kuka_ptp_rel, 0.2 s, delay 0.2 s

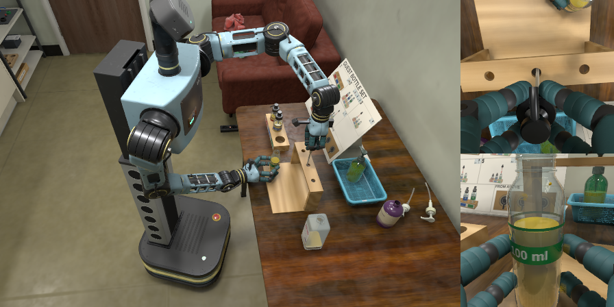R joints -16 -8 -34 74 -13 22 87, 400 120 52, 80 60 -4, 60 -80 0, 35, tips 19 -26 130, 19 26 131, -19 26 131, -19 -26 131. L joints 100 23 -105 80 -80 81 160, 529 87 252, 1 0 -100, -25 97 -1, 4, tips 19 9 130, 19 -12 130, -19 -11 130, -19 10 130. Torso joints 710. Base. Camera 426 -781 1132, -15 64 -75, 97 23 0

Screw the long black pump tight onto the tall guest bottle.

R: PTP_REL {A1 0.09, A2 -0.02, A3 0.03, A4 -0.21, A5 0.02, A6 0.13, A7 0.02}
R: GRIP(20.6)
L: PTP_REL {A1 1.51, A2 6.39, A3 -0.03, A4 12.13, A5 -0.98, A6 -0.28, A7 1.54}
L: GRIP(0.0)
